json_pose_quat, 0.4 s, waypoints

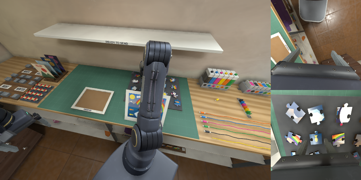R 308 -567 44, 0 0 -100, 52 -85 0, 56. L 437 88 240, 0 0 -100, 0 100 0, 110. Base. Head -53 49. Camera 19 -64 674, 39 -53 -75, -80 -60 0
{"right": {"position": [0.308, -0.567, 0.044], "rotation": [0.001, 0.962, 0.272, -0.002], "gripper": 0.056}, "left": {"position": [0.437, 0.088, 0.240], "rotation": [0.001, 0.000, -1.000, -0.001], "gripper": 0.110}, "base": [0.000, 0.000, 0.000], "head": [-0.927, 0.851]}

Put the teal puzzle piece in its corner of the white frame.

{"right": {"position": [0.309, -0.566, 0.024], "rotation": [-0.001, 0.963, 0.271, -0.003]}, "left": {"rotation": [0.001, 0.000, -1.000, 0.000]}, "base": [0.000, 0.000, 0.001], "head": [-0.923, 0.851]}
